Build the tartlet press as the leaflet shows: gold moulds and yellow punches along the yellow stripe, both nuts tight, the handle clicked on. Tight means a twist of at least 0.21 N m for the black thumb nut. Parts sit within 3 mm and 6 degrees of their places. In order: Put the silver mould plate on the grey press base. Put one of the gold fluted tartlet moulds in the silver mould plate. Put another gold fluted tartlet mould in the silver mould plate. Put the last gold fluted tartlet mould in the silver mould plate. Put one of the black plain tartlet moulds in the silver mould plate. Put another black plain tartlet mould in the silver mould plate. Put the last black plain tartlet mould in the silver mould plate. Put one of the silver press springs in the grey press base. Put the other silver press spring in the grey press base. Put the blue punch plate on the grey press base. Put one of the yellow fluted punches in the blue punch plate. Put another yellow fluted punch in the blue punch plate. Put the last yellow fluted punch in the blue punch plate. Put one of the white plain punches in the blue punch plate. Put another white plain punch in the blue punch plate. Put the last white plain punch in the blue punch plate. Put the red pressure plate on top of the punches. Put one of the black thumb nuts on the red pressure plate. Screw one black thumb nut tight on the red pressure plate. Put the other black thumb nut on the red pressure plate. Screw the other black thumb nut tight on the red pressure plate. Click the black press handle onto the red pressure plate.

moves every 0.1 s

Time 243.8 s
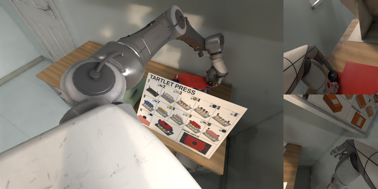C553 R615527290500600500585500553104t509490633i525612635m507613635r489613631e624503199 L607634373499600500451499587022t514476634i517423636m506453580r489457571e525549367 E558553

L497497498500446499500
L498496498500445499500e469467512
L499497498500444499500e486465503
L500498498500444499500
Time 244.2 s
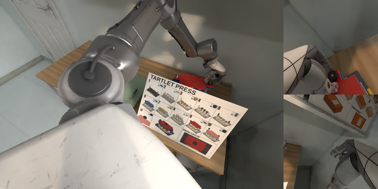C553 R615527290500600500585500553104t509490633i525612635m507613635r489613631e625503199 L608634373499600499401499516022t514476634i517423636m506453580r489457571e513535373 E558553

L501499497501445499500
L501498498501445499500e539459471
L500497500502445499500e540471470
L497498502502445501500e533489477
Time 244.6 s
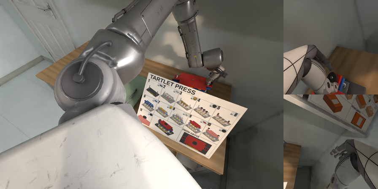C553 R615527290500600500585500553104t509490633i525612635m507613635r489613631e624503200 L608633373502600498419500441022t514476634i517423636m506453580r489457571e524519364 E558553

L496500501502444502500e526508486
L496501499501444502500t500498501i499505500e521526494
L496501498501445502500t501496501i500506500e521536495
L497501497501457502500t501496500i500506499e522528491
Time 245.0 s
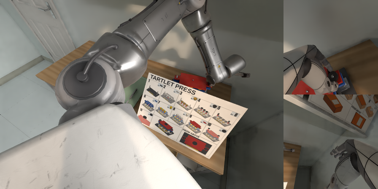C553 R615527290500600500585500553104t509490633i525612635m507613635r489613631e624503199 L608633373501600499485499401017t515473635i516427636m507453580r489457571e531526361 E558553

L498500497501478502500i500502500
L499499498502505501500t501492498i501508498
L499499499501531501500t501484496i502517495m500500497r500500497e479503515
L498499499500547500500t502482495i503521494e462507526
